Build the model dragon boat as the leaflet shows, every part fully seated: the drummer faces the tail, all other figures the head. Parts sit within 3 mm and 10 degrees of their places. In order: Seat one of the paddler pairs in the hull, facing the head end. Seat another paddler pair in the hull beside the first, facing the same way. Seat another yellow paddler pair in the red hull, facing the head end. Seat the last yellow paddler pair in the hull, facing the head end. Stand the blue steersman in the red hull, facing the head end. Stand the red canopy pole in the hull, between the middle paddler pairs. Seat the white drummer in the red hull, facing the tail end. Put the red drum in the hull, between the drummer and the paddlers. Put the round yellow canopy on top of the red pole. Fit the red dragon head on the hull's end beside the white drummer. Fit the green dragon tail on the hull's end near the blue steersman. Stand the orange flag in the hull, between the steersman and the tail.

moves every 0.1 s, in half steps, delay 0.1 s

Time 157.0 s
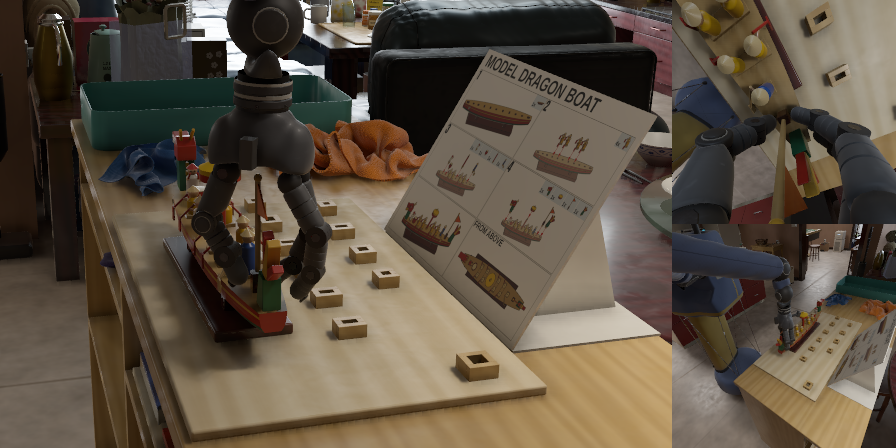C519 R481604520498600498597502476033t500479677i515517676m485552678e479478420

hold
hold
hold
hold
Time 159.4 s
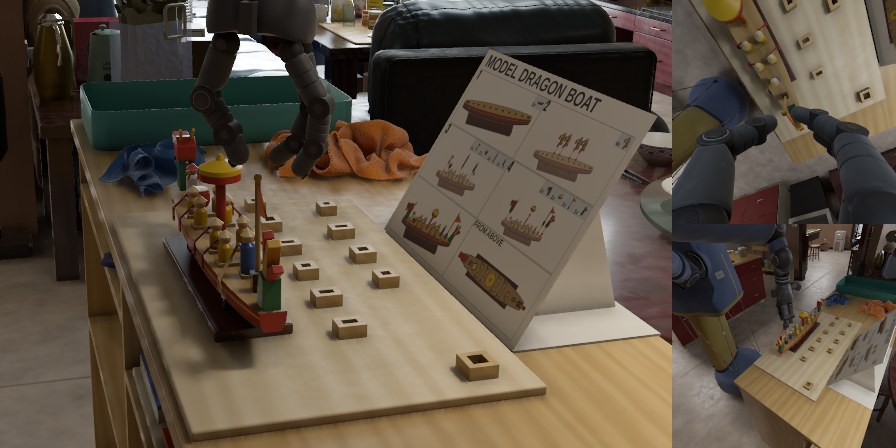C519 R481570520498600498597502476033t500480676i515519678m485552678e471463415

R483484495t500479500i500521500m500488500e488480492
R467468493t500476500i500525500m500497500e479468486
R452458487i500517500e477470479
R446452485e480478474
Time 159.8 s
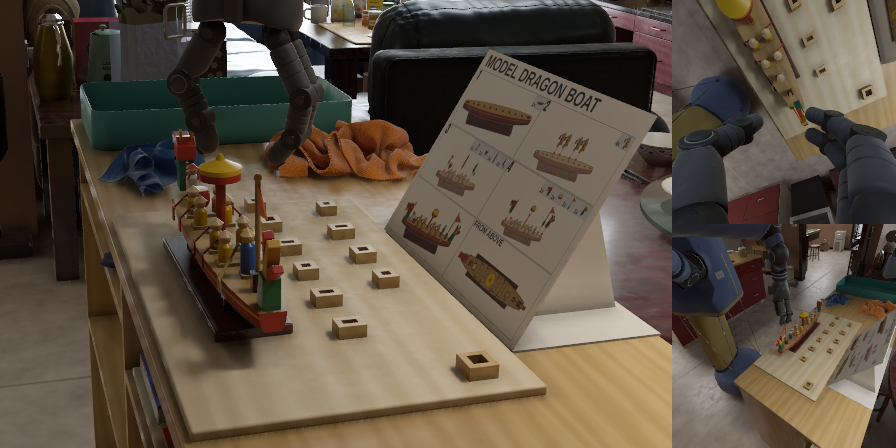C519 R475565518498600498597501476065t500456677i515543678m485543678e467457413

R448456486i500503500e484486475
R461466489499500502500e488490482
R477478494
R490488499
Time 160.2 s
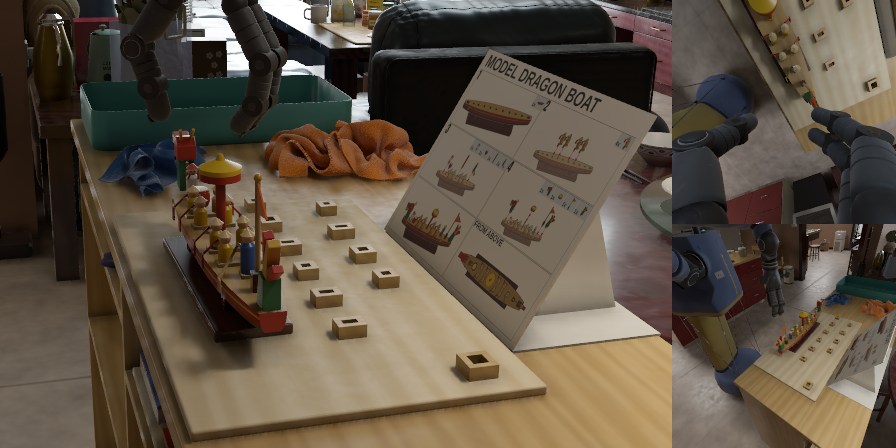C519 R467558515498600499597502476069t500453677i515545678m485545678e463453409

R494496500
hold
hold
hold
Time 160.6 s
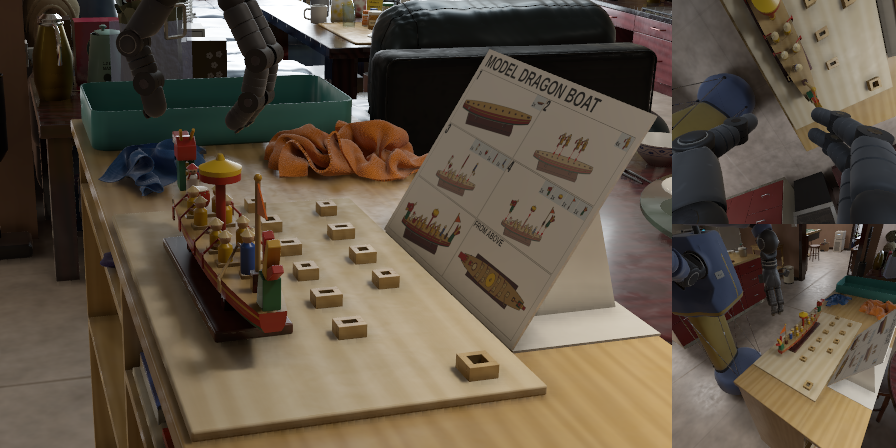C519 R466558515498600498597502476069t500453677i515545678m485545678e463453409

hold
hold
hold
hold
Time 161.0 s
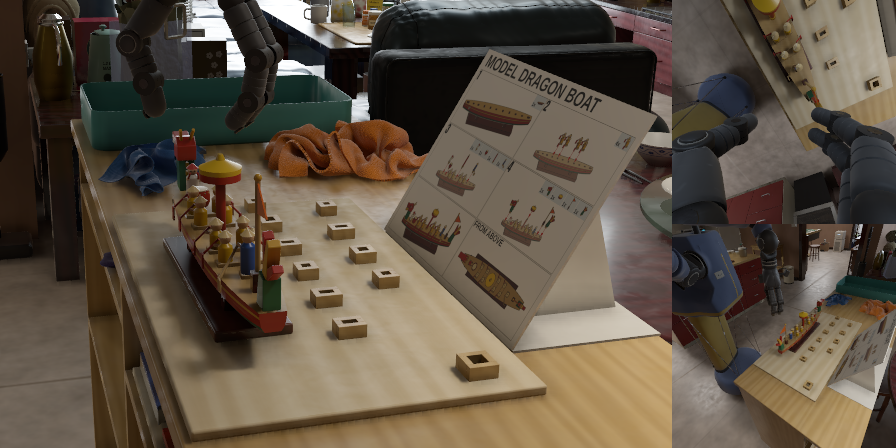C519 R466558515497600498597502476069t500453677i515545678m485545678e463453409

hold
hold
hold
hold
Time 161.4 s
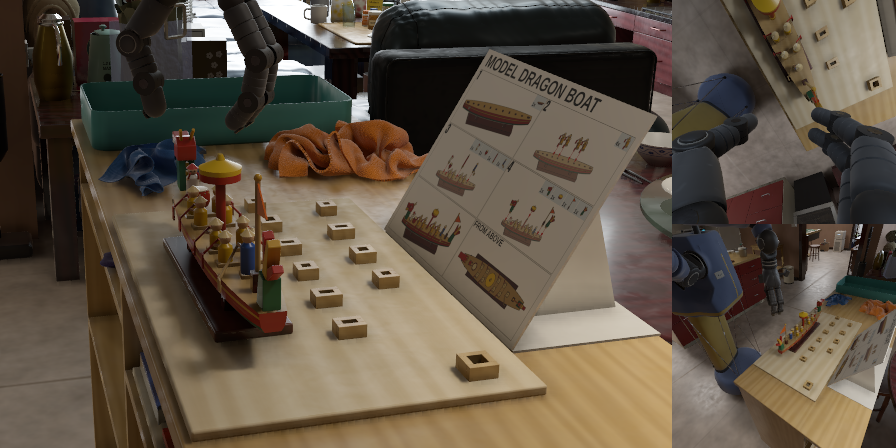C519 R466558515497600498597502476069t500453677i515545678m485545678e463453409

done
